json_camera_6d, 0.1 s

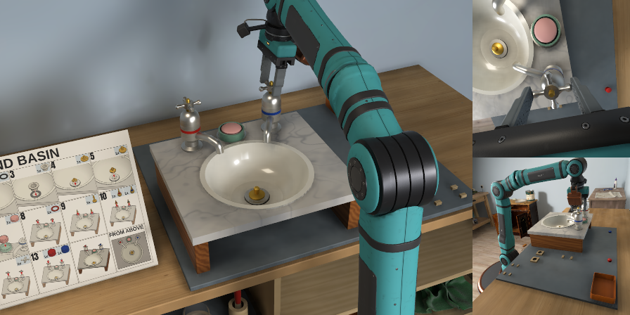R 83 -176 1399, -12 84 53, -36 -53 77, 61. Camera 924, -3 -81 -58
{"arm": {"position": [0.083, -0.176, 1.399], "rotation": [-0.925, 0.102, -0.365, -0.360, -0.534, 0.765], "gripper": 0.061}}

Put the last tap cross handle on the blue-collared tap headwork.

{"arm": {"position": [0.083, -0.176, 1.399], "rotation": [-0.926, 0.101, -0.365, -0.360, -0.533, 0.765], "gripper": 0.076}}
